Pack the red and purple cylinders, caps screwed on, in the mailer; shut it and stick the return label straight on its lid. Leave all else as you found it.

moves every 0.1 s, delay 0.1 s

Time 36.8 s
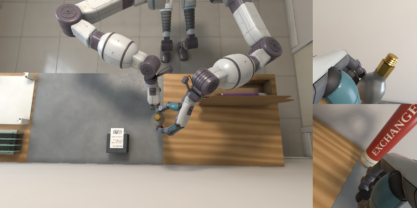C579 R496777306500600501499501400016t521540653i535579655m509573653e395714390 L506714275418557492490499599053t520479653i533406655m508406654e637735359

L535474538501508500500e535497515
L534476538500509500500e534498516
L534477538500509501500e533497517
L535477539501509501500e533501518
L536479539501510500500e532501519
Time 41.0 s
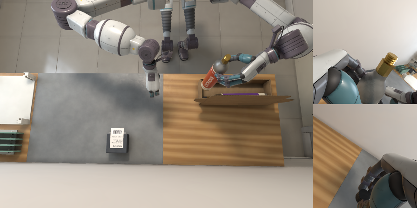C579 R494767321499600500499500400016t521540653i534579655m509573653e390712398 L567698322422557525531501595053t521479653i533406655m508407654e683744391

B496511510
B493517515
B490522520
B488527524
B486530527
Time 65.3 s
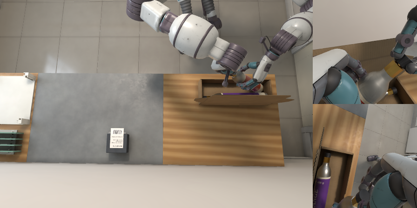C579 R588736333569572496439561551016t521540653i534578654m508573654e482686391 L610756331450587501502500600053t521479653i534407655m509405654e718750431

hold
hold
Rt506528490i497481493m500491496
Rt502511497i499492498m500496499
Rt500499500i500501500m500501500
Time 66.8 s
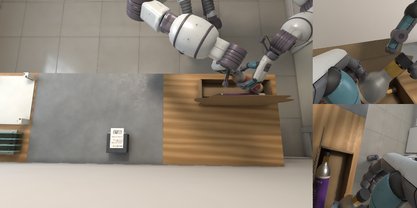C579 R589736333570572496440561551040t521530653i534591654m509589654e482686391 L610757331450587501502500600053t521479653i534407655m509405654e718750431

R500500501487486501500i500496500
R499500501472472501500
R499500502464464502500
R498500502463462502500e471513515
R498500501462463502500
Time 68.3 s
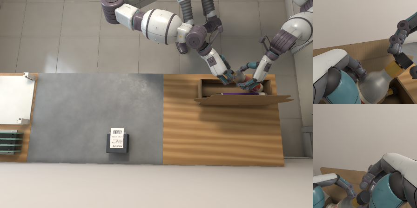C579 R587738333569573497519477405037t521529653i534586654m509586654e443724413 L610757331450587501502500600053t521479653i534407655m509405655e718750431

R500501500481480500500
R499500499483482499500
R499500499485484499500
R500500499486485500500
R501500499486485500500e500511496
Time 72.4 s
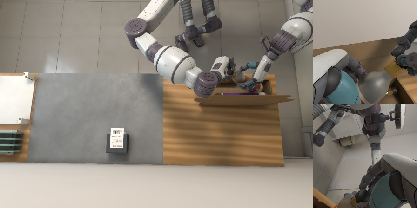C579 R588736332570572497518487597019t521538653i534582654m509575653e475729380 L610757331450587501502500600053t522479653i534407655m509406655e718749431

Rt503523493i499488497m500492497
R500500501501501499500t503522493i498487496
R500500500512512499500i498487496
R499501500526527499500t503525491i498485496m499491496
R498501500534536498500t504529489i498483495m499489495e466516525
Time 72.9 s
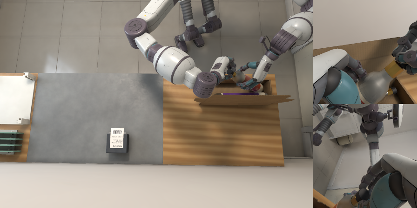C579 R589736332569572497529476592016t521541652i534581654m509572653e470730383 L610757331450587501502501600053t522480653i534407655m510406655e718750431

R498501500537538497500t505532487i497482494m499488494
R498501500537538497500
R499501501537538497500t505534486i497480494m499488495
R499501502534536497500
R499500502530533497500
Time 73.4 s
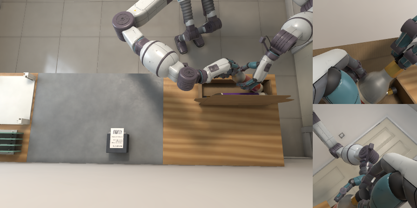C579 R588737331569573498571433523014t520541652i534581654m508569652e452735400 L610756331450587501502500600053t522480653i534407655m510406655e718750431

R499500502527529497500
R500500502521523497500
R500500501517519498500
R500500501515517499500
R500500501515516499500
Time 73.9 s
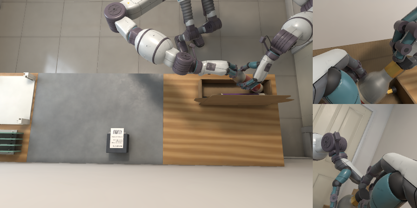C579 R588738332570572498566434463013t520541652i535580655m507569652e444735410 L610756331450587501502500600053t522480653i534407655m510406655e718750431

R500500501514516499500t507533487i496480493m500491496
R501499501514515500500
R501499502514515500500
R501499501514515499500
R500500501514515499500
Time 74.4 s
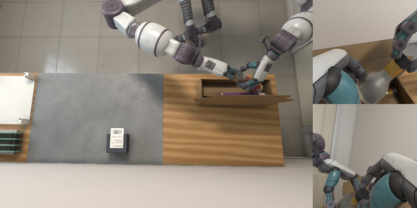C579 R587738332570571498551448431013t521541652i535581655m507569653e442733413 L610756331450587501502500600053t522480653i534407655m510406655e718749431

R500500501514516500500
R501499501516518500500
R502498501519520499500t506533486i496479492
R501499501520522499500
R501499501523525499500
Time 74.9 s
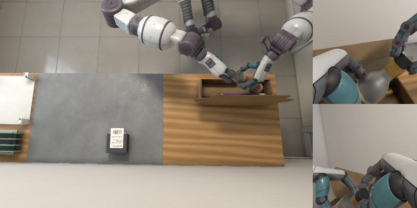C579 R588738333570571498525473407013t521541652i534581655m507569653e443730412 L610756331450587500502500600053t522479653i534407655m510406655e718749431

R502498501529530499500
R502498501534535499500
R503498501536538499500
R503498501537538500500
R502498500538538500500e537460473
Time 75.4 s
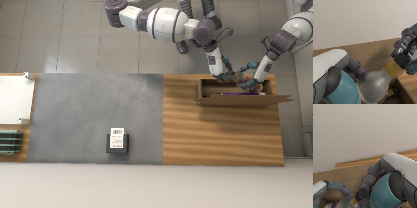C579 R588738334571570497468529410013t521542652i534581654m507568652e455713402 L610756331450587500502501600053t522479653i534407655m510405655e718749431

R502498500538538500500
R503498500538538500500i497478492m501492496
R503498500538537500500
R503498499537537499500e534481481
R502499498534533499500
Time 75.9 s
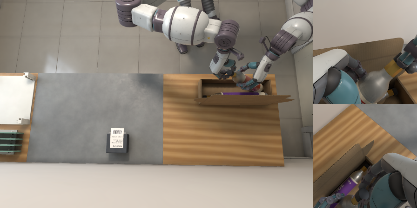C579 R589737334571571497430569484013t520542652i535581654m509570653e473698391 L610756331450587500502500600053t523479653i534407655m510405655e718749431

R501500498526525500500
R501499499519519500500t511532487m499489495
R502499500517516499500e511488498
R502500500516516499500e513470507
R501499499511512499500e511468511
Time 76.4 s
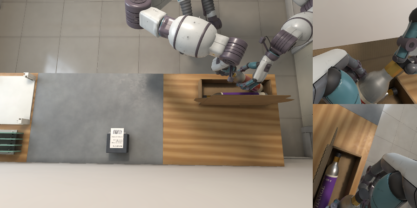C579 R589737333570571497436565541011t516543651i536579654m509571653e480691389 L610757331450587501502500600053t522479653i534407655m510405655e718749431

Rt515531487i495479492
R500500499502502500500
hold
R500500499t515527490i495480493m499489495 Lt503463491m499519495
Rt507513497i497491498m500495498
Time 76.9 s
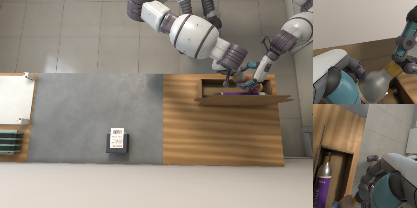C579 R589737333570572497439561550011t515544651i536579654m509571653e482687391 L610757331450587501502500600053t522479653i534407655m510405655e718749431

R500499500t500499500i500501500m500501500
hold
Rm500501500
Rt501499500i500500499
Rt501498500i500501500m500502500
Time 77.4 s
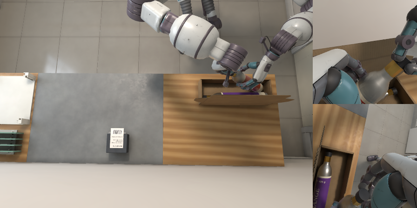C579 R589737333570572497439561551015t514542651i536582654m509573654e482687391 L610757331450587501502500600053t522479653i534407655m509406655e718749431

Rt502493500i499505500m500507500
Rt505488501i499510500m500514500
Rt505486502i499515500m500519500
Rt505487501i498513500m500517500
Rt503491501m500509501
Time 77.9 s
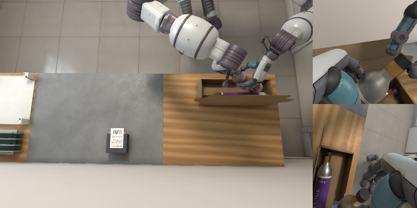C579 R589737333570572497440561551047t519527653i535596654m509592654e482687391 L610757331450587501502500600053t522480653i534407655m509406655e718750431

Ri499501500m500502500
Rm500499500
Ri500497500m500499500
Ri500497500
Ri500497500
R497497501
R493493501
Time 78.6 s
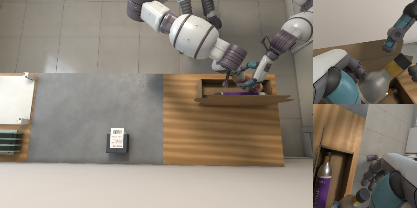C579 R588736333570572497440561551052t521522653i534595654m509595654e482687391 L610757331450587501502500600053t522480653i534407655m509406655e718750431

R487487501
R483482501
R483482501 L498501501
R487486501499499500500 L495504501
R493492500490490501500 L490508501
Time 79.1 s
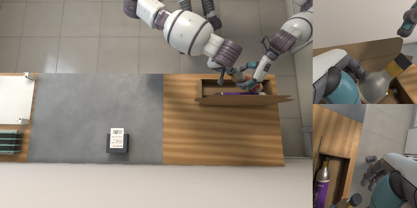C579 R581729333570571497440562550052t521522653i534595654m509594654e477686395 L609757331450587500502500600053t522480653i534407655m509406655e718750430

R497497500478477501500 L485513500500500502500
R499499501469469502500 L484518501500500504500
R500499501466466502500e476512513 L486522501500500505500
R500499501466466502500 L490524501500500505500
R500500500466466502500 L494527500500500505500
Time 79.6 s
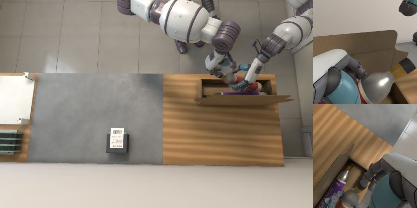C579 R580728333570572498430568480052t521522653i534595654m509594654e467690401 L601767332446584501502500600052t522480653i534407655m510407655e715758429

R500500499466466502500 L497528500500500505500e503522507
R500500500466467501500 L500528500500500505500e504522509
R500500501466467501500 L501527500500500505500e504522509
R500500501466466501500 L502526500500500505500t503462490m499515496e504523510
R500500500466466501500 L502521500500500504500e503518508
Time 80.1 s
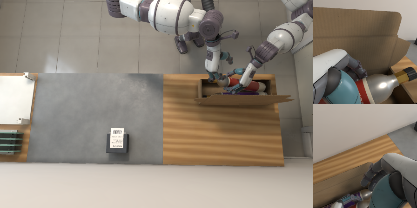C579 R580728333569572498464531412052t521522653i534595654m509594654e452707408 L600782332440580501502500600051t522479653i534407655m509409655e716769433

R499500500467466500500 L502513500
R499503501476475501500 L501506500
R499507501489489503500
R501513501498497506500
R501519499502499510500
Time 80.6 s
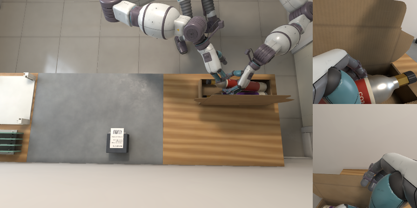C579 R580731333565576497498499400052t521522653i534595654m509594654e445719413 L600786331439579501502500600051t522479653i533407655m509409655e717772434

R500525498503499514500
R499530497503500517500 L500499500500500501500
R499532498502500519500e517482485
R500533498502499520500e519482483
R500533497503499520500
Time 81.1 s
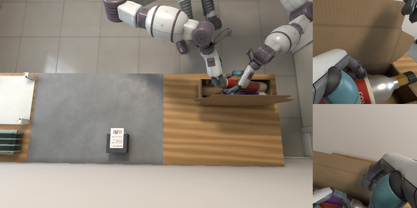C579 R578747332540592502499502400052t521522653i534595654m509594654e452711406 L600786331439579501501500600051t521479653i533407655m509409655e717772434

R500533497503499519500
R500534498502499518500
R500536499502500517500
R500536499502500514500
R501534500501500510500e516496486
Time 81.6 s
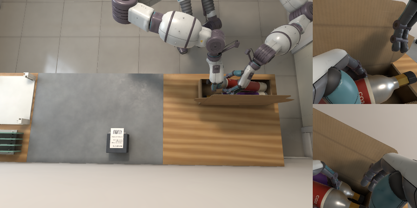C579 R577766331510599506499507400052t521522653i534595654m509594654e464701397 L600786331439579501501500600051t521479653i533407655m509409655e717772434

R501528501
R501520501500500502500
R500510501
R500504501
hold
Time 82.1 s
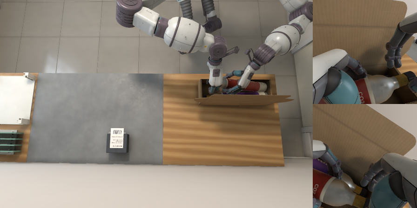C579 R577775332505600507498507400052t521522653i534595654m509594654e466702395 L600786331439579501501500600051t521479653i533407655m509409655e717772434

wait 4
L501498500
hold
hold
hold
R501505502t500502500i500498500m500498500
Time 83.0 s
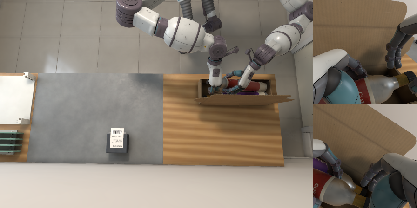C579 R577776332505600507498507400052t521522653i534595654m509594654e466702395 L600786331439579501501500600051t521479653i533407655m509409655e717772434

R501511504t500505500i500496500m500495500
R501514503
R501513502t500504500i500496500m500495500
R501508501t500504500i500496500m500495500
Rt500504500m500495500
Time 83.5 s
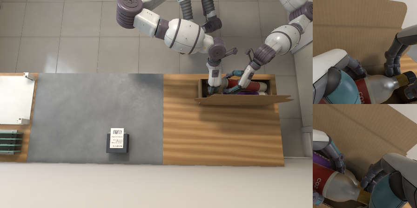C579 R577781333505600507498507400041t521527653i534589654m509588654e467703394 L600786331439579501501500600051t521479653i533407655m509409655e717772434

R500500500t500504500i500496500m500495500
Rt500504500i500496500m500495500
Rt500504500m500495500
Rt500505500i500496500m500495500
Rt500505500i500496500m500495500
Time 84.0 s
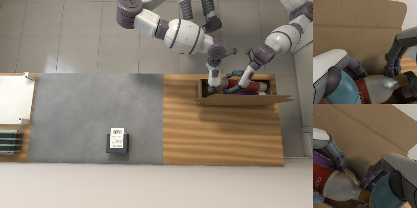C579 R577781333505600507498507400028t521533653i534584654m509580654e467703394 L600786331439579501501500600051t521479653i533407655m509409655e717772434

Rt500505500m500495500
Rt500505500i500496500m500495500
Rt500500499i500496500m500495500
Rm500495500
Rt500499500i500496500m500495500
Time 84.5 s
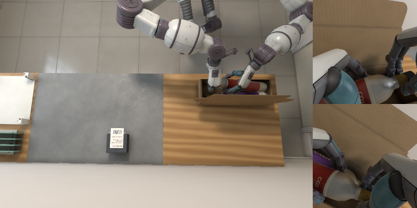C579 R577781333505600507498507400019t521536653i534578654m509573655e467703394 L600786331439579501501500600051t521479653i533407655m509409655e717772434

Ri500496500m500495500 Lt502471494i498517496m500510497
Rt500499500i500496500m500500499 Lt501490499i499506499m500504499
Rt500504499i499500500m500499499 Lt500501500i500499500m500499500
Rt501509498i499499499m500497498 L501498500
Rt501513497i499497499m500494498 Li500499500m500499500
Ri500496498 Lt501500500i500499500m500499500
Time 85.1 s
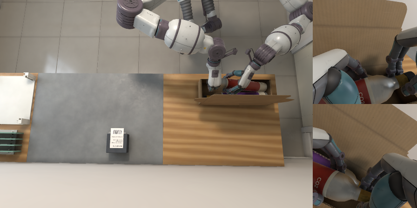C579 R577782333505600507498507400016t521537653i533576654m509570654e467703394 L600785331439579501501500600055t521482653i533405655m509407655e717772434

Ri500495499m499494498 Lt500502500i500497500m500497500
Lt500505500i500494500m500493500
Rt501510498i499494499 L500500500t500505500i500493500m500492500
Rm500494497 Lt500502500i500497500m500495500
Lt500499500m500499500
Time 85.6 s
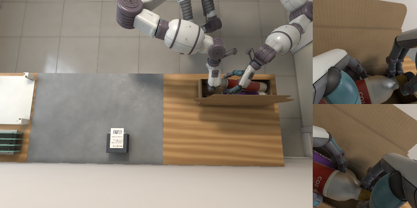C579 R577782333505600507498507400014t522538653i534576655m509570655e467703394 L601785331438579501502500600067t521486653i533398655m509399655e717772434

Li500502500
hold
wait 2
L502497500
L505493500
L510487500
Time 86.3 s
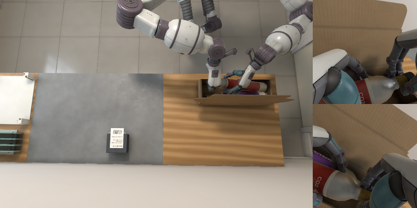C579 R577782333505600507498507400014t522538653i534575655m509570654e467703394 L601784331438579501502500600065t521485653i533400655m509399655e717771434

L514483500
L518476501500500498500
L520470503500500496500e511476503
R500502500 L520465505499500492500e510467501
R499506499 L520463507500500489500e507462499
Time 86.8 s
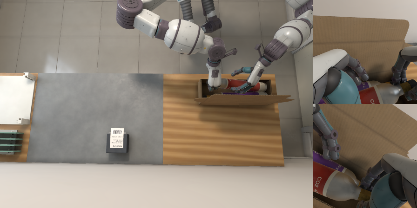C579 R577782333505600507498507400014t521538653i534575655m509570654e467704393 L611771332443582500501501600065t521485653i533400655m509399655e722762436

R498512497 L520459509500501485500e504455497
R497517496 L519458511500501483500e501451496
R496520496 L516461510500500483500e500454497
R496520496 L513467509500500485500e497460497
R497519496 L510477507500500489500
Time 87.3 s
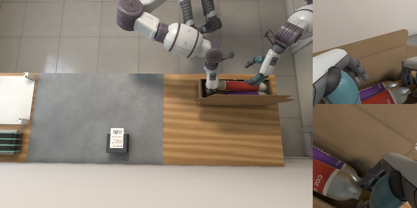C579 R575791331505600507498507400013t521539653i533574654m509570655e467707392 L621752338467595500502501600065t521485653i533400655m509399655e723739435

R498516496e500508497 L507485504500500493500
R500515498 L504494502
R501512498
R501511499 L500499500500500499500
R500510499
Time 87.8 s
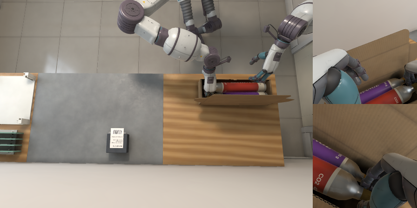C579 R575799330505600507498507400012t521540653i533573654m509570655e468710390 L623748339474596500502501600065t521485653i533400655m509399655e722735435

R500509499i500498499m499493497
R501509499t502511497i500497499m499492497
R501507499
R501504499
hold
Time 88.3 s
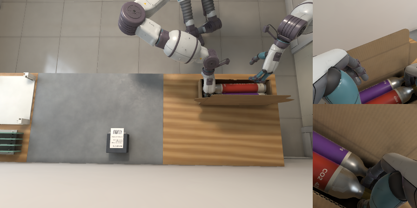C579 R575804329505600507498507400009t521542652i533572654m509569655e469711389 L623748339474597500502501600065t521485653i533400655m509399655e722734434

hold
hold
hold
hold
R500498501 L500501500
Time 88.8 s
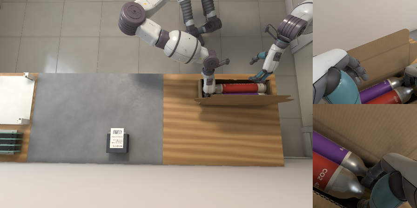C579 R575804329505600507498507400009t521542652i533572654m509569655e469711389 L623748339474597500502501600065t521485653i533400655m509399655e722734434

hold
R500498500
hold
hold
R500502500t501506499m499494498 L500497497498500499500t500498500i500501500m500502500
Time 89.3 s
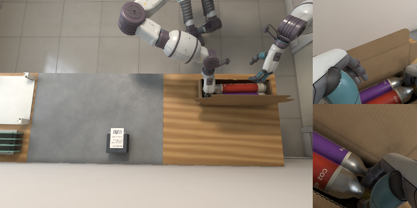C579 R575803329505600507498507400009t521542652i533572654m509569655e469711389 L623748339474597500501501600065t521485653i533400655m509399655e722735434

R500505500t500502500i500499500m500498499 L499494493495500499500t500495500i500505500m500506500
R500505500t500499500i500501500m500501500 L496489487492499497500t500492500i500508500m500509500
R500504500 L495486481489499496500t500490500i500511500m500511500
Ri500502500m500501500 L492482475485499495500t500489500i500511500m500511500e491490493
Rt500500499m500502500 L491482471483498494500t500490500i500506500m500506500e488489491
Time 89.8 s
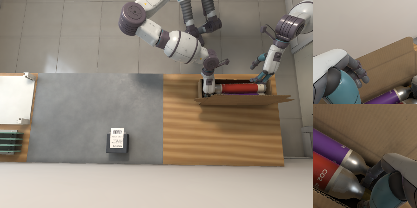C579 R575805329505600506498506400012t521539653i533573654m509570655e469711389 L621742330480597484501517599042t521474653i533411655m509412655e719732432

Rt501498499i500503500m500504499 L490481469481497494500t500492500i500506500m500506500e488491491
Rt501493500i500507500m500510499 L490483469481497494500t500497500i500504500
R500499500t500490501m500515499 L490486469481498493500t500499499i500503499m500503499
R500495500t500490501m500515499 L491489469482497494500t501489497i500507498m500507497
R500489499t500491501i500502501m500515501 L492491473483498495500t500499500i500501500m500500499
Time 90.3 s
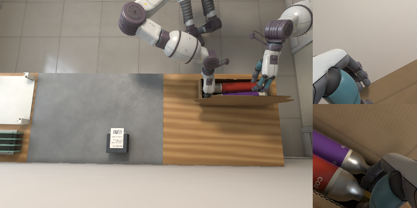C579 R575804329505600507498507400026t521533653i533581654m509578652e469711389 L617732313492588453500547588027t522466652i533418654m509419654e712729426

R500485499m500513502 L494493477485498495500m500499501
R501480500m500510502 L497496483489498496500e492501494
R500477500 L498498489493499498500
R498474502m500497501 L499498495496500499500
R495470504t500502500m500493500e490497510
